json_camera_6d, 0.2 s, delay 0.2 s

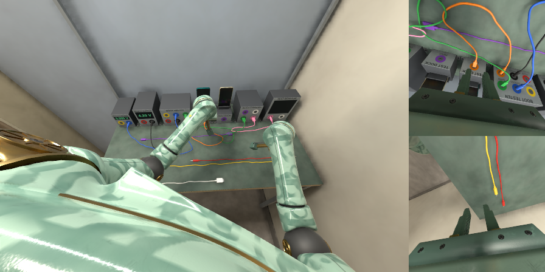R 315 116 572, 41 57 72, 11 -81 58, 30. L -3 -84 713, -2 10 100, -100 6 -3, 26. Base. Head 27 54. Camera 656, 0 -58 -81
{"right": {"position": [0.315, 0.116, 0.572], "rotation": [-0.906, 0.158, 0.392, 0.110, -0.809, 0.578], "gripper": 0.030}, "left": {"position": [-0.003, -0.084, 0.713], "rotation": [0.062, 0.994, -0.096, -0.998, 0.059, -0.027], "gripper": 0.026}, "base": [0.000, 0.000, 0.000], "head": [0.471, 0.951]}

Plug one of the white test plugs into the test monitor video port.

{"right": {"position": [0.313, 0.116, 0.571], "rotation": [-0.906, 0.158, 0.393, 0.109, -0.809, 0.577], "gripper": 0.030}, "left": {"position": [-0.004, -0.083, 0.712], "rotation": [0.063, 0.994, -0.095, -0.998, 0.061, -0.025], "gripper": 0.026}, "base": [-0.036, 0.034, 0.039], "head": [0.469, 0.950]}
